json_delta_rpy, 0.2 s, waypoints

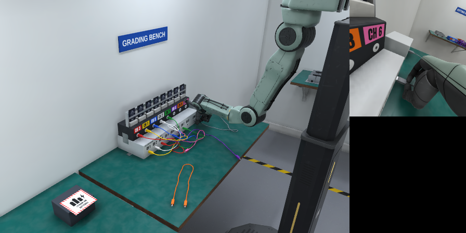R 622 -178 21, 26 0 -96, 3 -100 1, 0, tips 22 45 130, 25 66 132, 8 54 76, -13 52 67. Base. Camera -301 1133 860, 58 -68 -45, -75 -66 2

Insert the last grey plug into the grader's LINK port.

{"arm": {"position": {"x": 13.7, "y": 4.1, "z": 2.0}, "rotation": {"roll": -0.1, "pitch": -0.3, "yaw": 0.4}, "thumb": {"thumb_x": 5.0, "thumb_y": 29.2, "thumb_z": -21.9}, "index": {"index_x": 7.1, "index_y": -30.5, "index_z": -23.4}, "middle": {"middle_x": 0.0, "middle_y": -0.8, "middle_z": 0.7}, "ring": {"ring_x": 0.0, "ring_y": 0.1, "ring_z": 0.0}}}
